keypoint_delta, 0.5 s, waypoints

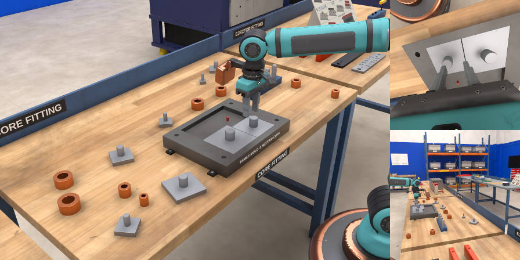R 168 645 1192, 0 100 0, -68 0 -73, 39. Camera 1619, -1 51 86, 100 2 0

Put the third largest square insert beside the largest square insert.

R363507336513500496488499503
